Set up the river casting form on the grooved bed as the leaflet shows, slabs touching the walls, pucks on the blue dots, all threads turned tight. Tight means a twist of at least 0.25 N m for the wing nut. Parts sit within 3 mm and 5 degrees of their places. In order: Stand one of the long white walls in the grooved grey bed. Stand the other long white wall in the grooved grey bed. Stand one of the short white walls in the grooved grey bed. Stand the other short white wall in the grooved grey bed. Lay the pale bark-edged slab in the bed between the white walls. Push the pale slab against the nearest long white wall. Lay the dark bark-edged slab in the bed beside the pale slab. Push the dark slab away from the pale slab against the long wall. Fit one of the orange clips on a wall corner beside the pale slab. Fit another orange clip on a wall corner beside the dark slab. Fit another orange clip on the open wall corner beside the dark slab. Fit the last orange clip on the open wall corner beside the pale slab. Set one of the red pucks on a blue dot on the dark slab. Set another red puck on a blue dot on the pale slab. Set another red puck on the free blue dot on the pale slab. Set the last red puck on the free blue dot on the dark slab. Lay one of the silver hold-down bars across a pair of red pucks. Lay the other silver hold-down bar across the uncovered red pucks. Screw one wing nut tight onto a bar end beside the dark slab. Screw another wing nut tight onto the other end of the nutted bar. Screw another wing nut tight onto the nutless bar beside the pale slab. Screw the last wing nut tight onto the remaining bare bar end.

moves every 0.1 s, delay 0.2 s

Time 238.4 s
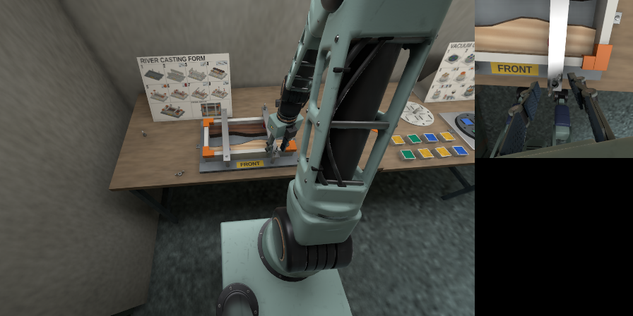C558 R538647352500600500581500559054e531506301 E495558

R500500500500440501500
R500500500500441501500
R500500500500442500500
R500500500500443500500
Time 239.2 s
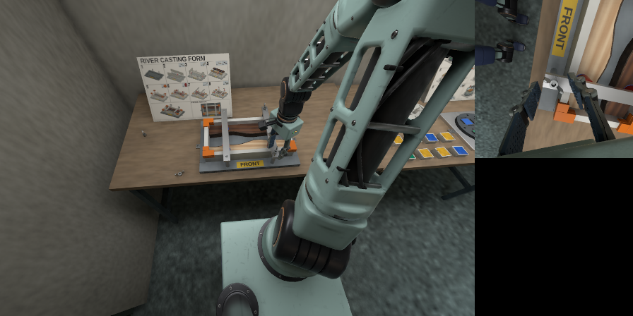C558 R538647352500600501433500574054e542506300 E495558

R500500500500499500500
hold
R500500500500500500460
R500500500500500500460
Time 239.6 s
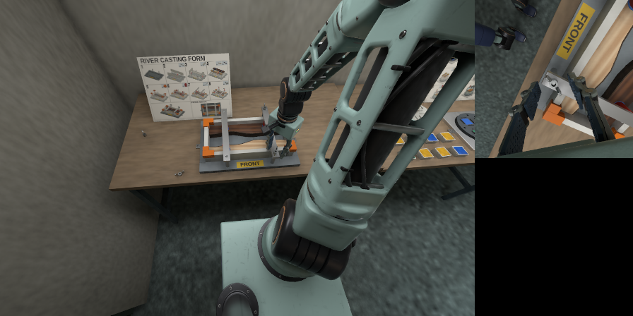C558 R538647352500600500425500566054e543506300 E495558

R500500500500500500460
R500500500500501500460
R500500500500501500470
R500500500500500500500
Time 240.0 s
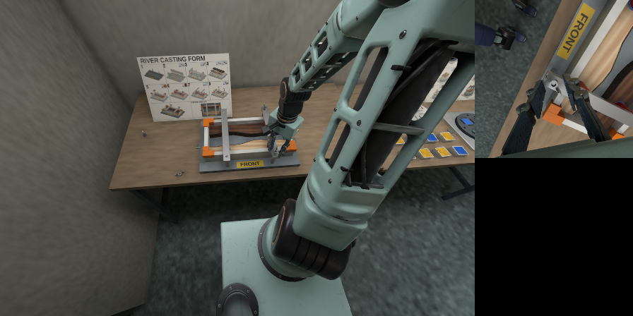C558 R538647352500600500425500566023e543506300 E495558

hold
hold
R500500500500502500500
R500500500500514500500
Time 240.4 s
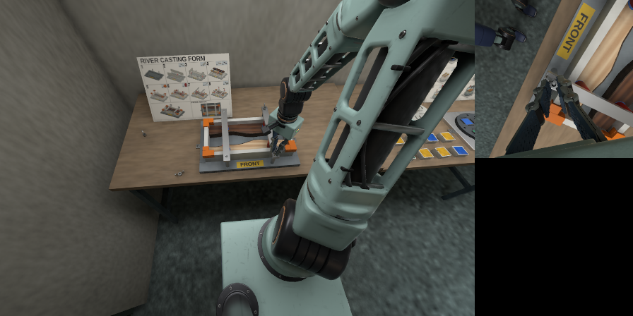C558 R538647352500600500425500566014e543507300 E495558

R500500500500529500500
R500500500500543500500e487499501
R500500500500554500500
R500500500500557500500
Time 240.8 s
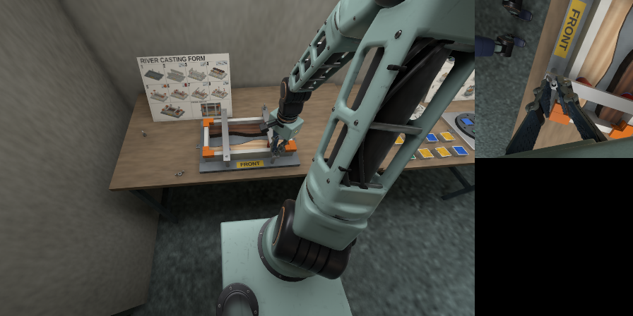C558 R538647352500600500448500585014e540506300 E495558

R500500500500558500500
R500500500500557500500
R500500500500558500500
R500500500500559500500
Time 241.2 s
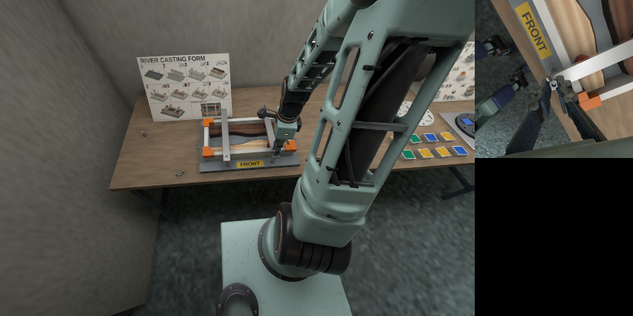C558 R538647352500600500530500595014e534506301 E495558

R500500500500558500500
R500500499500557500500
R500500499500558500500
R500500499500558500500
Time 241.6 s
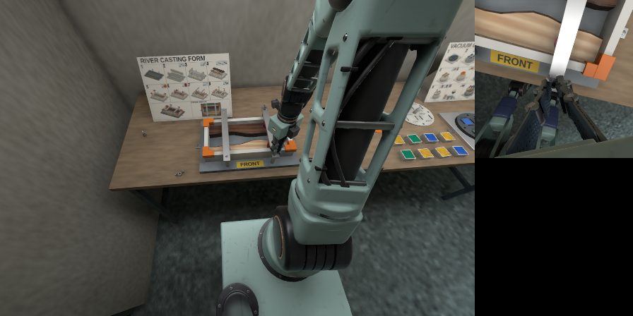C558 R538647352500600501592500538014e529506301 E495558

R499500499499559500500
R499500499499559500500
R499500499500558500500
R499500499500559500500e481503502
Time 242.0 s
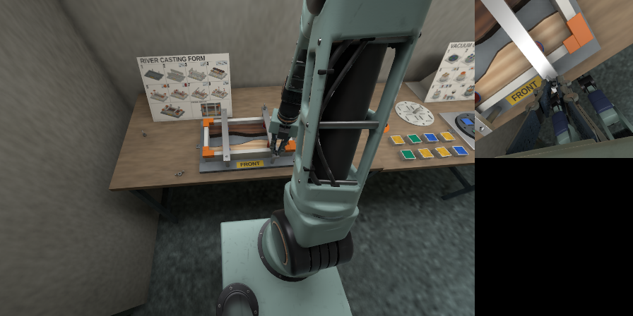C558 R538647352500600501589501455014e523507302 E495558

R499500499500557500500
R499500500499557500500
R499500500499557500500
R499500500500559500500
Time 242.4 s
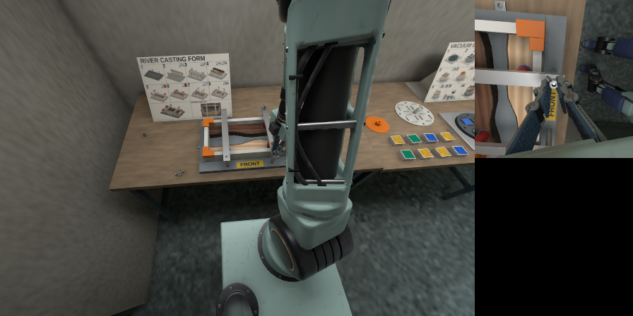C558 R538648352500600501532501405014e517508302 E495558

R499500500500558500500
R499500500500558500500
R499500500500558500500
R499500500500557500500
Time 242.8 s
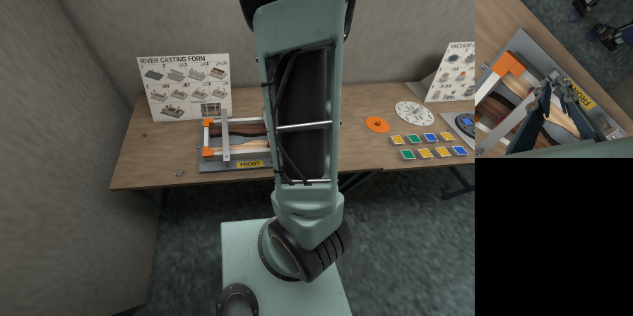C558 R538648352499600500439500421014e507511304 E495558

R499500500500556500500
R499500500499547500500
R499500500499537500500
R499500500500522500500
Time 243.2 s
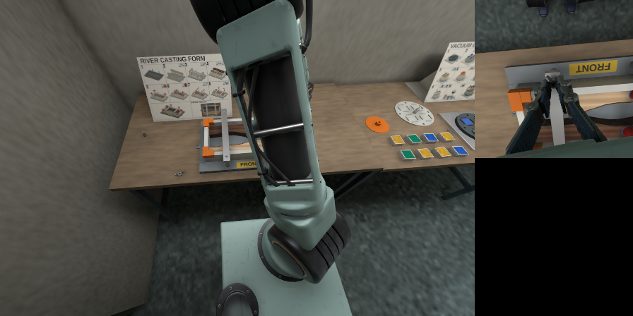C558 R538648352499600501400499491014e498515305 E495558

hold
hold
R499500500500501500532
hold
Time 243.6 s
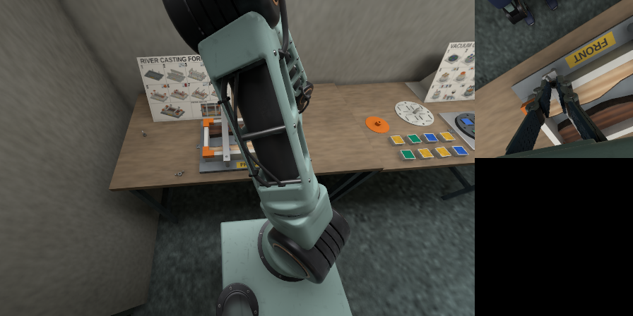C558 R537648352499600500401499517014e496516305 E495558

hold
hold
hold
hold
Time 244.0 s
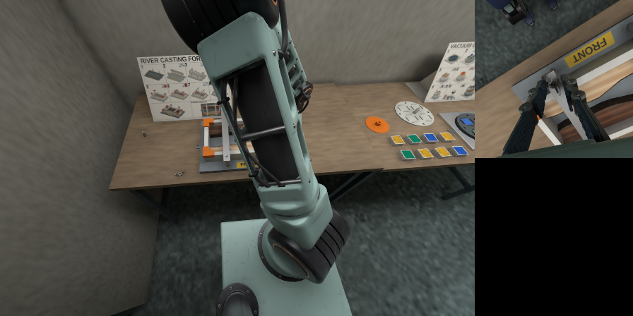C558 R537648352499600500402499518044e496516305 E495558

R501499500
R501490500
R499480499500498500500
R491474496500488500500
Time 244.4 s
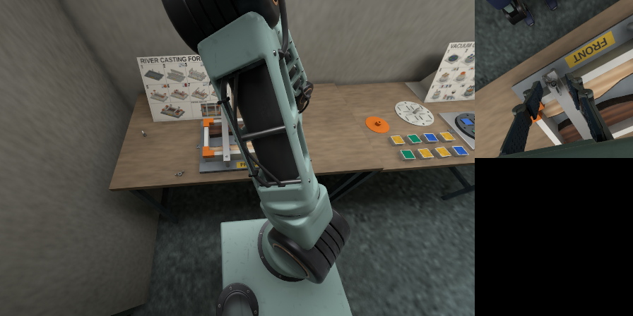C558 R538647352499600500402499518046e496516305 E495558

R482474493500476500500
R475485490500465500500
R471499488499458500500
R469505488499455500500
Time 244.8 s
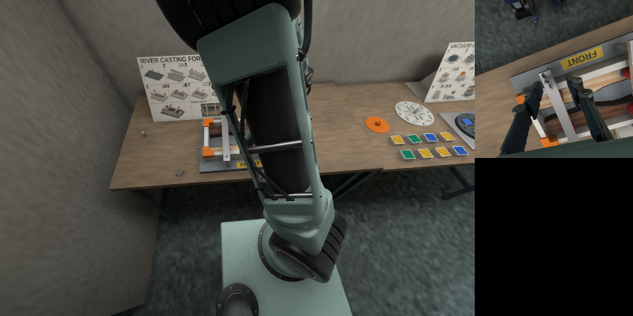C558 R531636349499600501401499485046e499508291 E495558

R468505487500455500500
R468504487500456500500
R468505486500455500500
R468505487500455501500
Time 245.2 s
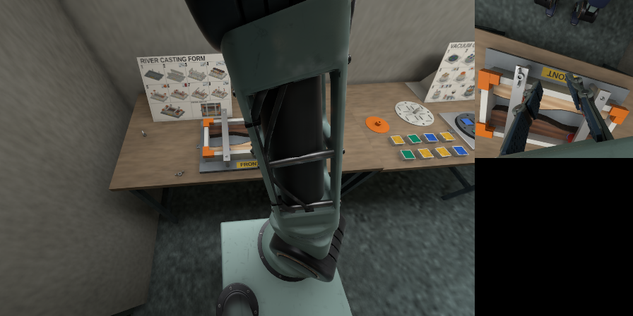C558 R519638344500600500426500433046e503505286 E495558

R470505487500457501500
R469504488499456501500
R469504490499456500500
R469505491500456500500
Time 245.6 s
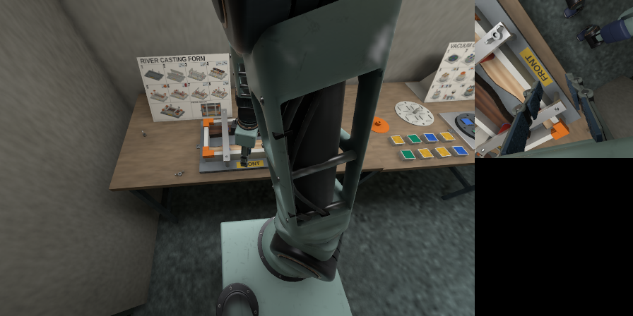C558 R505641338500600501485501401046e506503282 E495558

R468505492500456501500e494502499
R468504494500456501500
R468505496499455501500
R468505497499455501500
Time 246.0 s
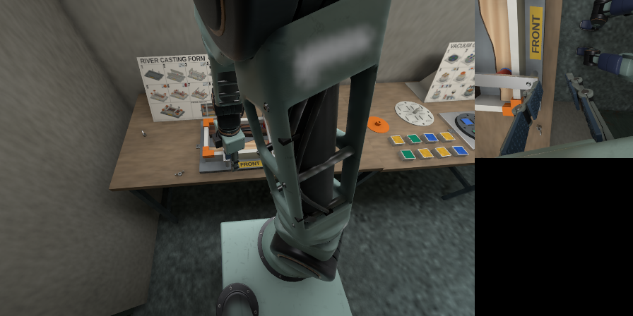C558 R491642334500600500550500413046e504503281 E495558

R468505499500455501500
R469504500500456501500
R468504502500456500500
R468505504500456500500
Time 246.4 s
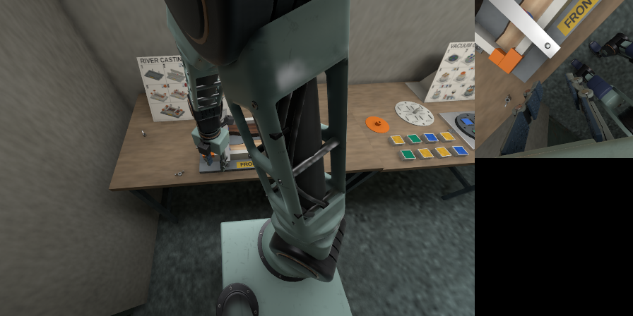C558 R475645333500600500596500473046e500506285 E495558

R468505505500456501500
R468505506500456501500
R468505506500456501500
R467505505500456501500e488511513
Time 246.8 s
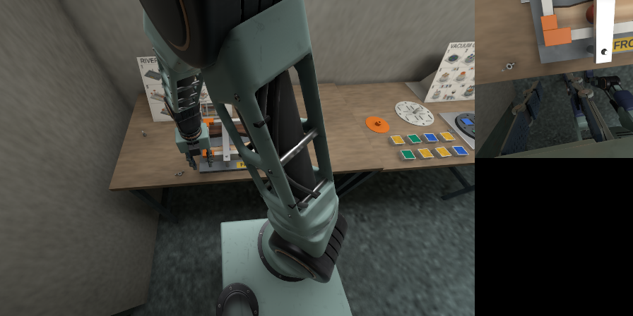C558 R461647335500600500592500538046e495509290 E495558

R467504506500455501500
R467504506500454500500
R469505506500456500500
R470506505500459501500
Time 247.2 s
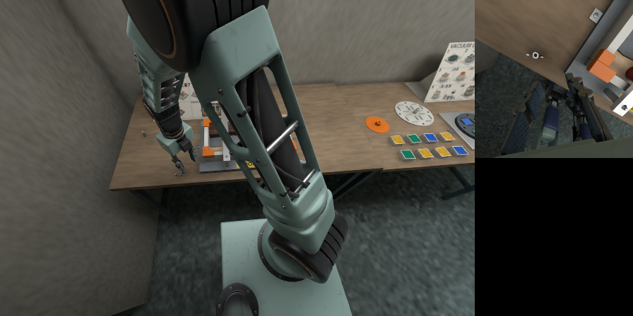C558 R449648337500600500555500584046e491513294 E495558

R472508505500463501500
R483513503500476501500
R491517501500487501500
R497512500
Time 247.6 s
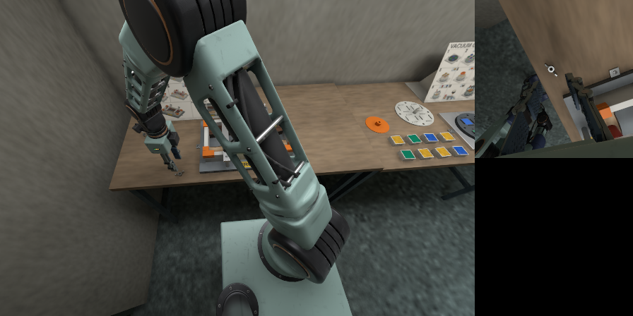C558 R436653339500600500497500600046e486521303 E495558

hold
hold
hold
hold
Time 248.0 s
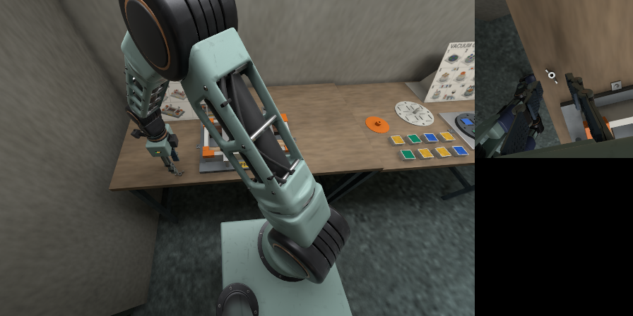C558 R435656339499600500494500600046e485522304 E495558

R501509498500499499491
R502519496
R501528496
R501530498
R501526499
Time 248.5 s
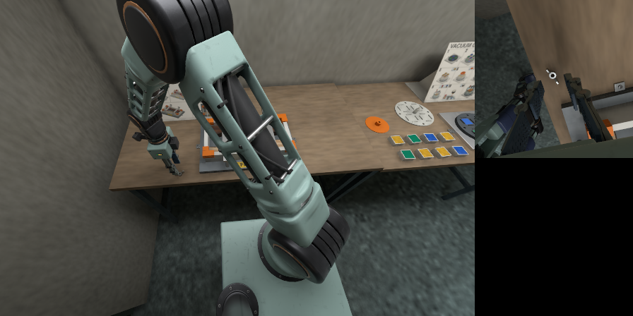C558 R435660338500600500493500600037e483524305 E495558

R500519500
R500509500
hold
hold
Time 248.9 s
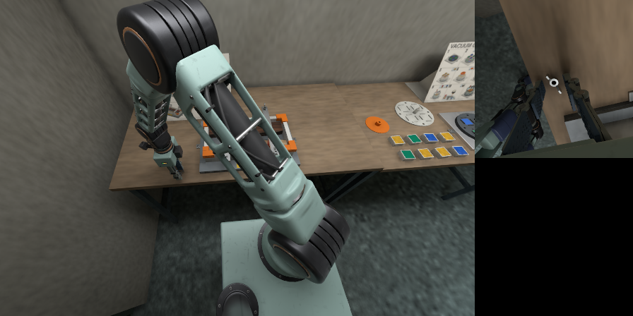C558 R435671338500600500493500600037e478531308 E495558

R500500500
hold
R500500500500500500463
hold
hold
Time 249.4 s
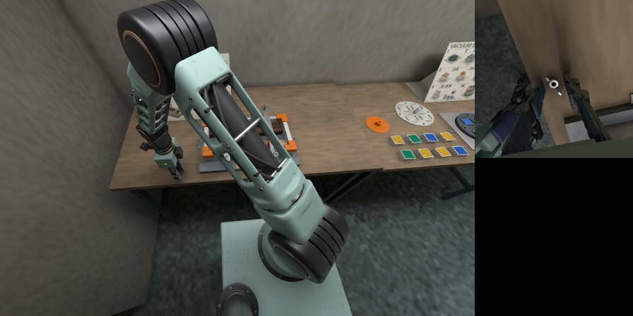C558 R435671338500600500493500600036e478531308 E495558

hold
hold
hold
hold
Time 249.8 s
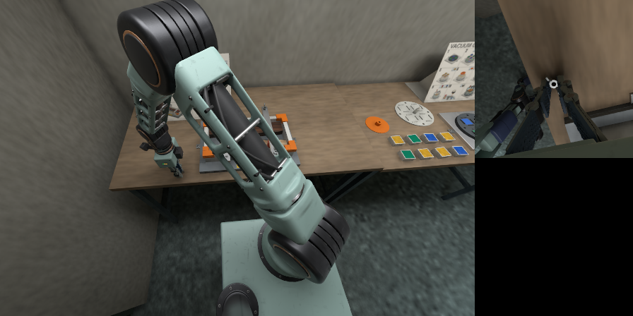C558 R435671338500600500493500600014e478531308 E495558

hold
R501496499500498500500
R503488497500496500500
R511482491500489500500
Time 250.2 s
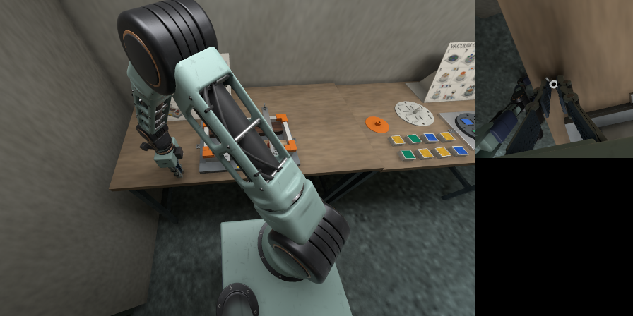C558 R436671338500600500492500600014e479530308 E495558

R522481481500476500500
R531482475500465500500
R536482475500460500500
R538481478500458499500e533476490
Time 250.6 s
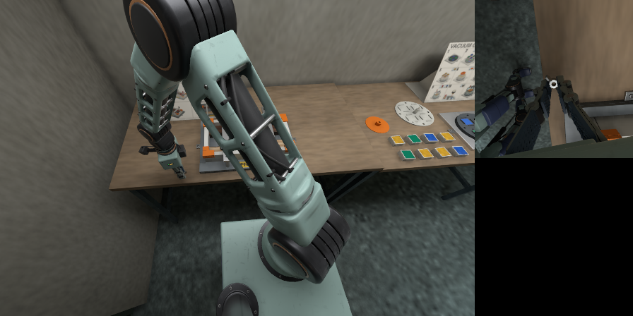C558 R442664332500600501467499594014e484524306 E495558

R537481483499459499500e533479490
R536481490499458499500e536482493
R535482498499458499500
R535482507499458499500
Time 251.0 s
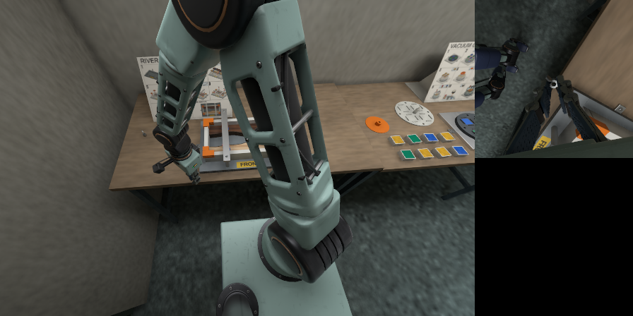C558 R459656324499600501417499556014e499513301 E495558

R534481518500457499500
R532481529500459500500
R531482538500459500500
R530483543500460500500
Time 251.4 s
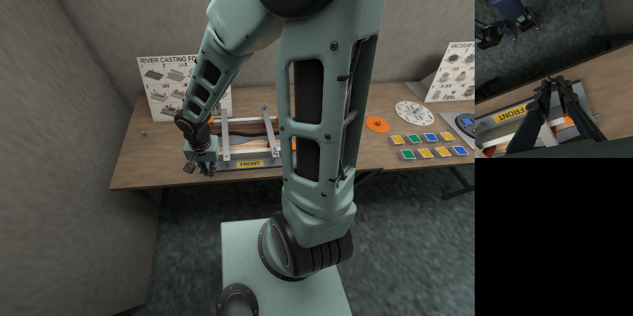C558 R475646331500600502401500489014e520506300 E495558

R527486540500464499500
R520495530500473499500
R511508516500486500500e515509518
R503512505501495500500e510509515
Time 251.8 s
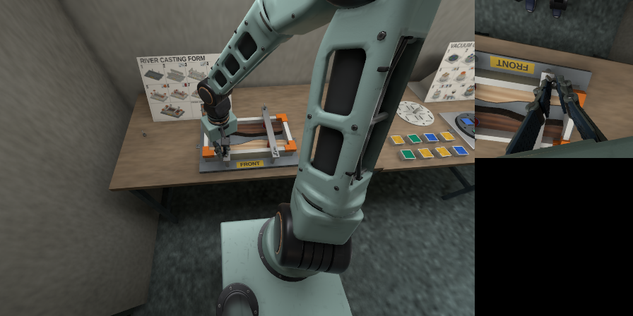C558 R487641347500600501419500441014e532508305 E495558

R500507500501499500500
hold
hold
hold
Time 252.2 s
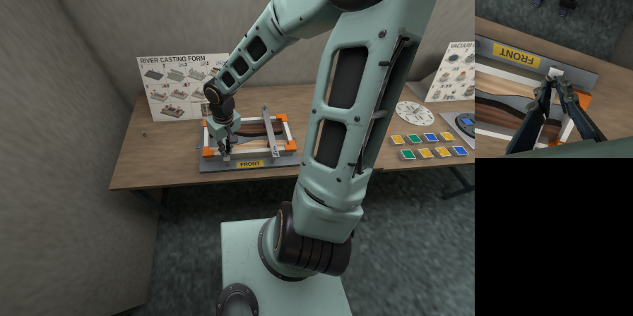C558 R488644348500600501422501438014e534510309 E495558

R501501499500495500500e505502504
R501503497500491500500e510504507
R502504497499492500500
R502503498499494500500e508505506
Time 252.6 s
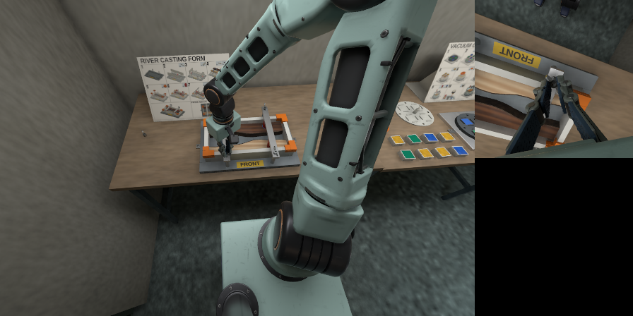C558 R488645348500600501425501434014e535511309 E495558

R500503499500496500500e507505506
R500505499e505505506
Re502503503
hold
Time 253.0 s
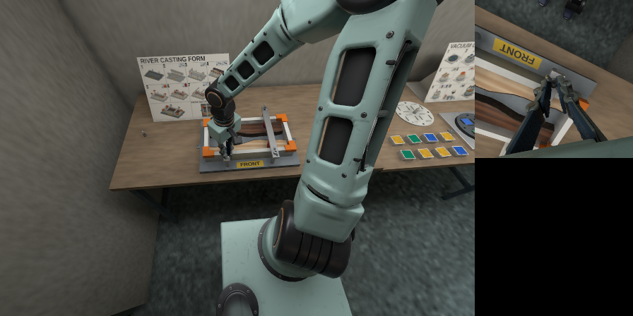C558 R488646347500600501431501428014e539513313 E495558

hold
R500498500
R500494500e506500498
R500494500e506500499
R501497500
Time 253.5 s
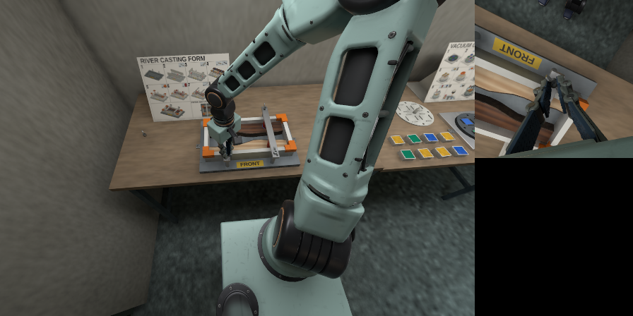C558 R489645347500600501431501428014e541513312 E495558

hold
hold
R499502501500496500500e505505506
R498504502500492500500e510510512
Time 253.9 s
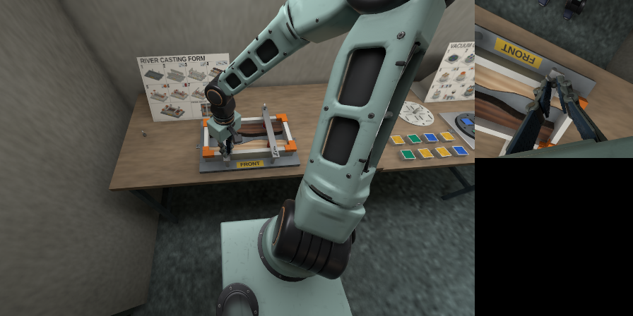C558 R489644347500600501431501428014e541513312 E495558

R499504502500491500500e510510512
R499503501500494500500e508508509
R499504500500497500500
R500504500e504507506
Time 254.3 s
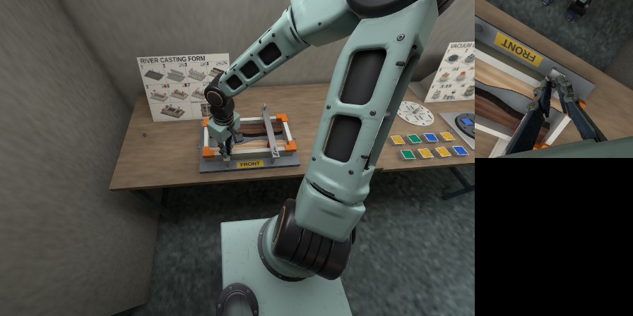C558 R488646347500600501437501422014e544516315 E495558

R500502500
hold
hold
R500501500500514500500
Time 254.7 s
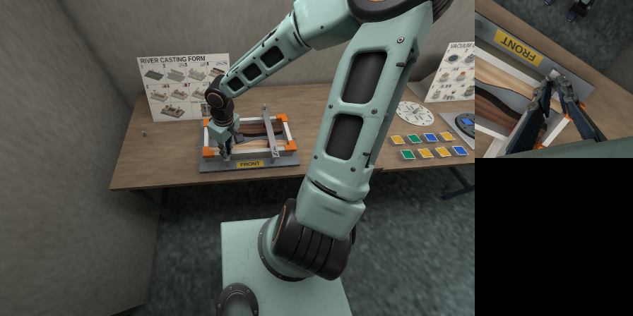C558 R488647348500600501439501420014e546518318 E495558

R500501500500530500500
R500501500500543500500
R500501500500553500500
R500501501500557499500
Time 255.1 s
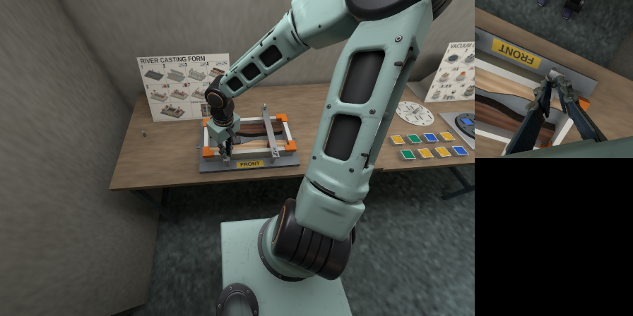C558 R488647348500600501419500441014e543516315 E495558

R500501501500558499500
R500501501500558500500
R500501501500558500500
R500501501500558499500
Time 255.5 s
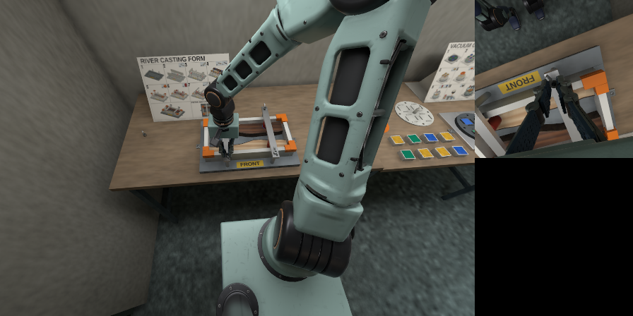C558 R488647348500600500401500511014e536513312 E495558

R500501501500558499500
R500501501500558499500
R500501501500558499500
R500501501500558499500
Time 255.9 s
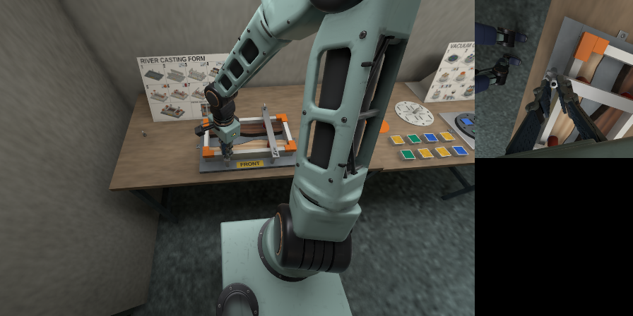C558 R488647348500600500453500588014e527509307 E495558

R501501501500557500500
R501501501500558500500
R501501501500557499500
R501501501500557499500
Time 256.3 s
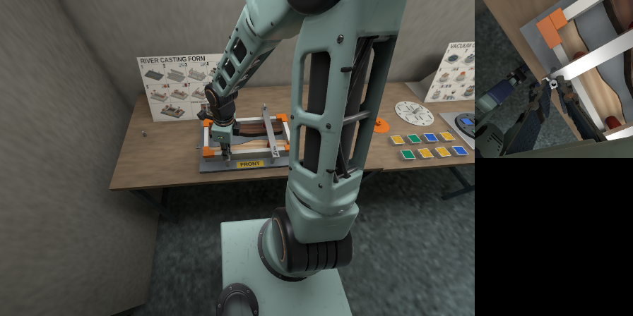C558 R488647347499600500537500593014e521508304 E495558

R501501501500558499500
R501501501500557499500
R501501501500559499500
R501501501500558499500
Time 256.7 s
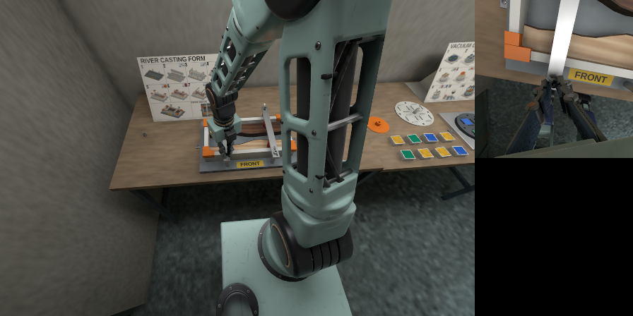C558 R488647347499600500590500543014e517507302 E495558

R501501501500558499500
R501501501500558499500
R501501500500557499500
R501501500500557499500
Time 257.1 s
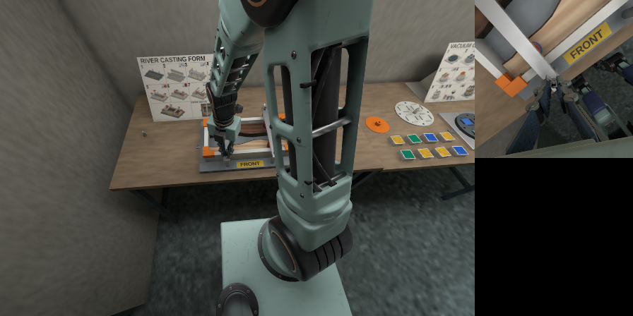C558 R488647347499600500586501448014e510507298 E495558

R501501500500557499500
R500501500500558499500
R500501500500557499500
R500501500500557499500
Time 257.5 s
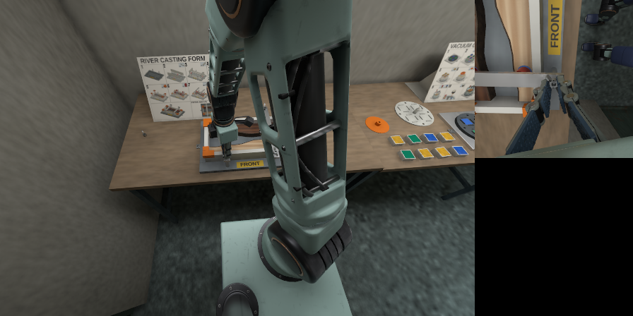C558 R488647347499600500516500401014e504508295 E495558

R500501501500559499500
R500501501500557500500e487504496
R500501501500556500500
R500501501500548500500
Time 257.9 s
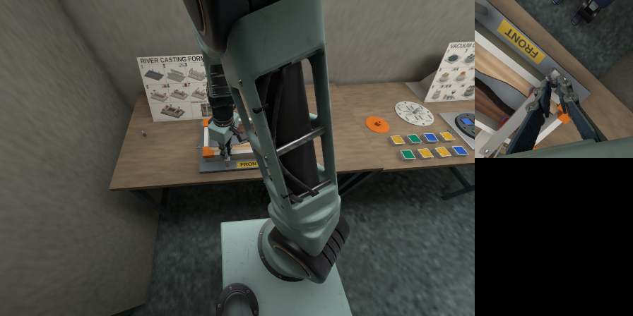C558 R488647347500600500444500417014e499509293 E495558

R500501501500537499500e479507492
R500501501500521500500
hold
hold
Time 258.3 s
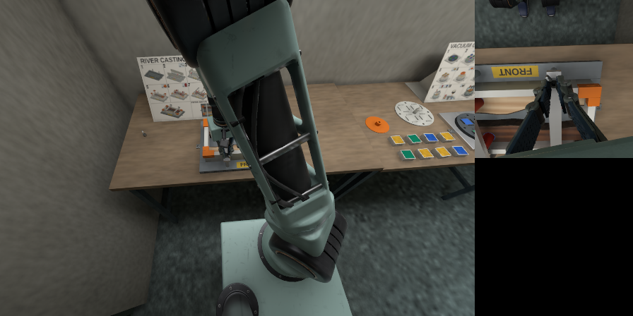C558 R487647347499600500404499473014e493510290 E495558

R500501501500499500540
hold
hold
hold
